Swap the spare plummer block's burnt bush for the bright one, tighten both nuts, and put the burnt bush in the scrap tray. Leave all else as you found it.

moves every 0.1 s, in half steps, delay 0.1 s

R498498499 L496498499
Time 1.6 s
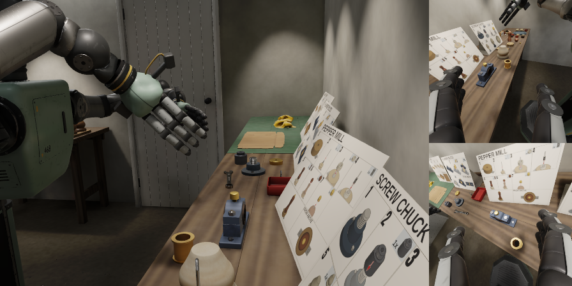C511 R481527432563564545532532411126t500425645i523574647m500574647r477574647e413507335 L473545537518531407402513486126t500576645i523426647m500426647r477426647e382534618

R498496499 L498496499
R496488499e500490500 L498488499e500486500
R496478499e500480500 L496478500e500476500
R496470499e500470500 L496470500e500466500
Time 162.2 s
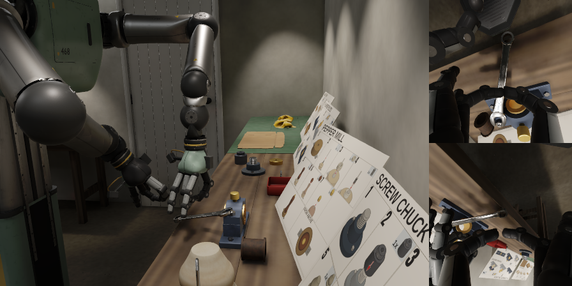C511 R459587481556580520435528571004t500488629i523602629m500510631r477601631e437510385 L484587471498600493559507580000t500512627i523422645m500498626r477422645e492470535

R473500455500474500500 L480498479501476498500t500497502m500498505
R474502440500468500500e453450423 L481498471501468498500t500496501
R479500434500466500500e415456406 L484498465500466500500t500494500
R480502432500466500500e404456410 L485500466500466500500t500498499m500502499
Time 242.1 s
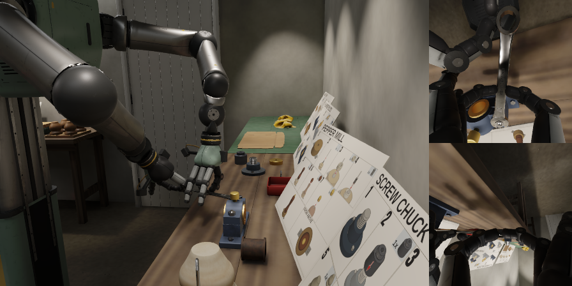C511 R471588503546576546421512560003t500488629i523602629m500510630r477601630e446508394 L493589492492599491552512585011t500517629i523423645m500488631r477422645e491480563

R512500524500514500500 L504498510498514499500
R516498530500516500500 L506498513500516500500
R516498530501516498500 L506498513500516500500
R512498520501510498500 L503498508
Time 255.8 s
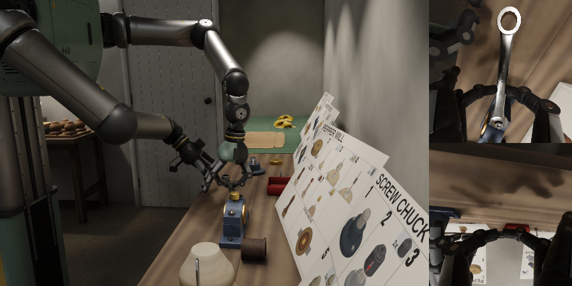C511 R498588531567574491503509600004t500488629i523602629m500510631r477602630e441528449 L509589505488599500599512511011t500516629i523423645m500488631r477422645e493471558

hold
R477494497500492500500 L497496503
R457488500501482498500 L494496509
R440486500501474498500 L494496510
R429484495500468500500 L493496512
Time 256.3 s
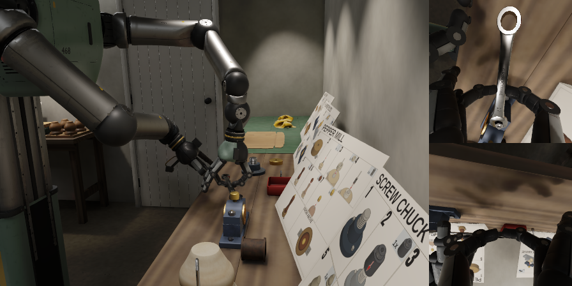C511 R492587531568574498494508599004t500488629i523602629m500510631r477602630e441529443 L509589506487599500599512511011t500516629i523423645m500488631r477422645e493471560

R431482479502466501500 L492496514
R436482460502464501500 L492494514
R440482444500464500500 L490488513500498500500
R446482435500466500500 L487482512500496500500
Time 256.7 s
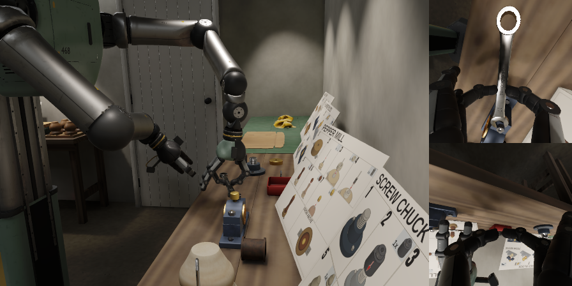C511 R477584526566574516468508594004t500488629i523602629m500510631r477602630e444526425 L508588510488599500599512512011t500517630i523423645m500488631r477422645e492470563

R450484431500466500500 L486482514501492498500
R452484425500464500500 L489486517501486498500
R459484419500464500500 L494494519503480499500m500514491
R466488411500464500500 L499502523503472499500e495502517
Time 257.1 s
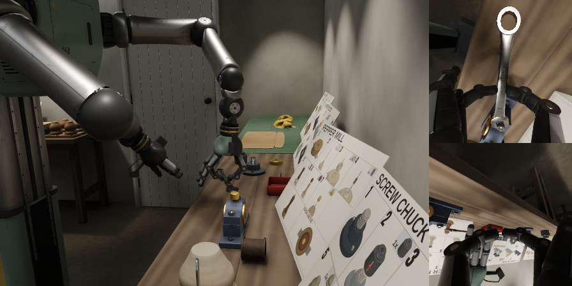C511 R466580511559574533444508583004t500488629i523602629m500510631r477602630e451510405 L506585513489599500597511520011t500517630i523423645m500488630r477422645e492469569

R476492402500466500500e508396404 L500506526503468497500
R483492396499466502500e451438373 L500504528504466495500
R488490394499468502500e408464358 L498502527504464495500
R488492394500472500500e388470365 L498502527501464496500
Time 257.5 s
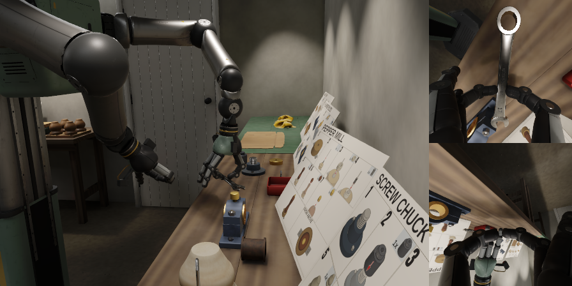C511 R462578493550574545427508568004t500488629i523602629m500510631r477602630e449495388 L507587518491600500591509540011t500517630i523423645m500488630r477422645e491469573

R492492396499474502500e382468386 L498504527501464496500
R498494396497476503500e387464410 L499506530503464497500
R502494397494480504500e410452434 L503504531503466497500
R503494400493484506500e425450451 L503504529501466496500
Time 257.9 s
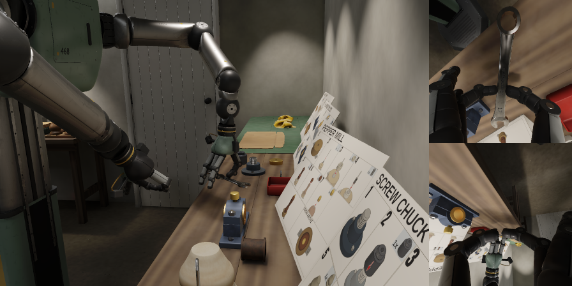C511 R461577470539575553415508552004t500488629i523602629m500510631r477602630e424489362 L506588524493600499577506564011t500517630i523423645m500488630r477422645e488471579

R506494399491486507500e429458461 L503506529501464496500
R505494401490488509500 L499504530501464496500t500492495m500513492
R506492399490488509500 L499502530501464496500
R507492402491488507500 L500504528500466496500
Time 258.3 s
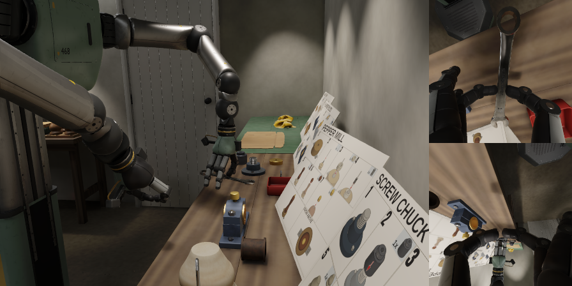C511 R461575448530580552409507541004t500488629i523602629m500510631r477602630e408479353 L508590531496600499557503582011t500517630i523423645m500488630r477422645e486473586

R508492400491488507500 L503506531500466496500
R507494402491488507500 L501504530500466496500
R508492400488488508500 L501504530501464496500
R507492402488488508500 L501504530501464498500
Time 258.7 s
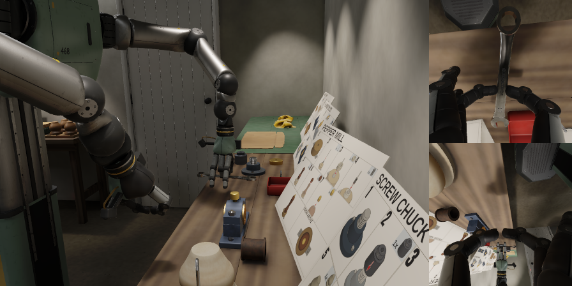C511 R463574423520585549405504531004t500488629i523602629m500510631r477602630e397472350 L508591538500600498530502595011t500517630i523423645m500488630r477422645e482475593

R506492403491488507500e499482497 L502504529499464497500
R505494407491488507500e506482500 L502504529500464496500e487502521
R504494424491490505500e508488501 L499504530500466496500
R503494443494492504500e513490501 L501504530499466497500
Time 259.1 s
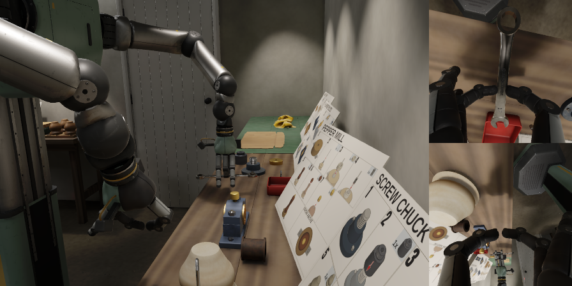C511 R465573402511589544403501523004t500488629i523602629m500510631r477602630e395468349 L509592544502600499503501600011t500517630i523423645m500488630r477422645e478476598

R501496470e510496502 L501506530497464497500
R499498493 L502504529498464495500
L499504530499466497500
L502504529497466497500
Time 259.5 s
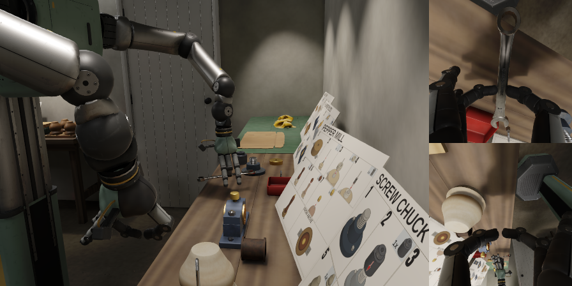C511 R465572396509590543402500520004t500488629i523602629m500510631r477602630e396468349 L510594550505600498479503598011t500517630i523423645m500488630r477422645e475477603

L501504530497464497500
L499504530497464497500
L501504530497464497500
L501504530497464497500m500512493
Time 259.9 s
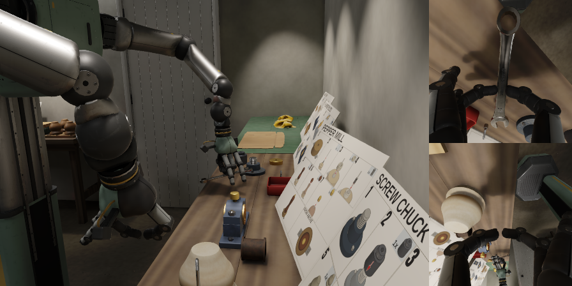C511 R465572396509590542402500520004t500488629i523602629m500510631r477602630e396468349 L510595556508600498454506589011t500517630i523423645m500488630r477422645e471478607

L502504529497464497500
L502504529497466497500
L500506528497466497500e489498513
L501504530495464496500
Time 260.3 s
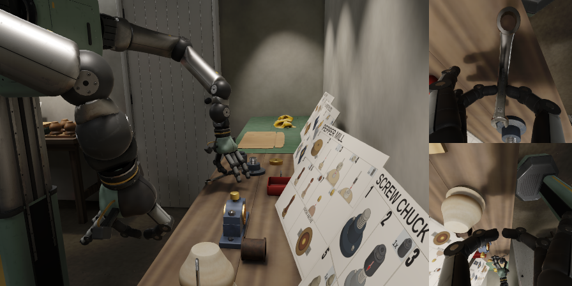C511 R465572396509590542402500520004t500488629i523602629m500510631r477602630e396468349 L511596562510599498432509573012t500517630i523423645m500488631r477422645e467480612

L502504529495464496500
L499506530494464498500
L502504529494464498500
L501504530495466496500
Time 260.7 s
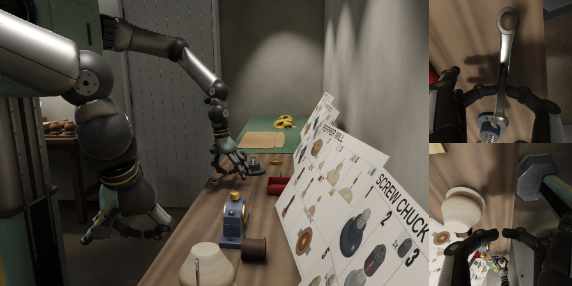C511 R465572396509590542402500520004t500488629i523602629m500510631r477602630e396468349 L512598569514599497414513549012t500517630i523423645m500488631r477422645e462480616

L501504530495466496500
L502504529494466498500
L502504529494466498500
L500504526494466498500
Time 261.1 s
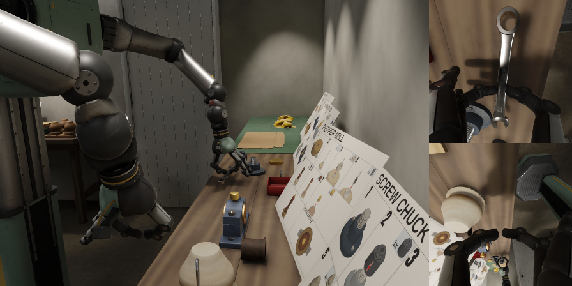C511 R465572396509590542402500520004t500488629i523602629m500510631r477602630e396468349 L513600576516599497404517524012t500517630i523423645m500488631r477422645e458481619

L499502523494472498500
L500500515497482497500t500491494m500512494
L499500508499490497500
hold
